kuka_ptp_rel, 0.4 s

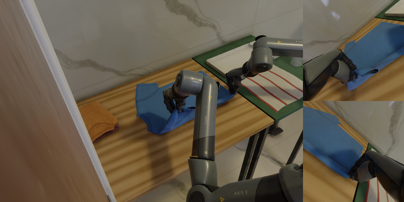R joints 60 46 -55 91 -133 73 -125, 611 -64 54, -5 0 -100, 100 1 -5, 0, tips 14 39 124, 23 46 124, 6 52 125, -13 48 121. L joints 28 38 -19 111 30 -89 35, 611 227 104, -4 -1 -100, -100 1 4, 0, tips 16 -37 124, 24 -50 125, 6 -51 125, -13 -47 121. Torso joints 588. Base. Camera 21 593 766, 69 -30 -66, -47 -88 -10

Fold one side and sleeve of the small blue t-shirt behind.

R: PTP_REL {A1 2.09, A2 -2.95, A3 0.48, A4 -7.56, A5 4.54, A6 1.27, A7 -5.23}
L: PTP_REL {A1 6.56, A2 -1.48, A3 -1.29, A4 -9.37, A5 3.01, A6 -0.57, A7 -2.21}
